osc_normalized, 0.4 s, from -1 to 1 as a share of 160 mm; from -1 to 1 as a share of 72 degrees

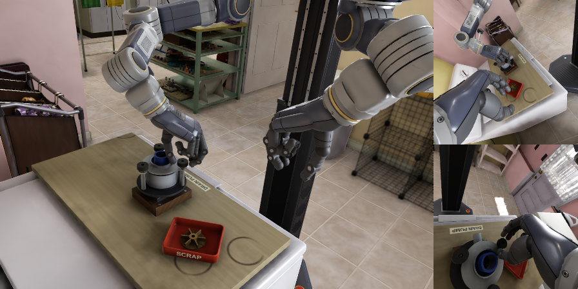R 478 46 146, 0 0 -100, -75 66 0, 28, tips 15 25 125, 23 68 125, 6 69 125, -10 40 66, -22 38 59. L 483 325 272, 0 0 -100, 0 100 0, 29, tips 15 -24 124, 24 -69 125, 6 -69 125, -10 -40 66, -21 -40 59. Base. Camera 913 550 567, -64 -59 -49, -71 70 7

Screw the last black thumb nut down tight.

[0.001, 0.005, -0.006, -0.001, 0.006, 0.482, 0.42, 0.000, 0.000, 0.000, 0.000, 0.000, 0.000, 0.000, 0.000, 0.000, 0.000, 0.000, 0.000, 0.000, 0.000, 0.000, -0.001, 0.005, -0.001, 0.000, 0.000, 0.000, 0.39, 0.000, 0.000, 0.000, 0.000, 0.000, 0.000, 0.000, 0.000, 0.000, 0.000, 0.000, 0.000, 0.000, 0.000, 0.000, 0.000, 0.000, 0.000]
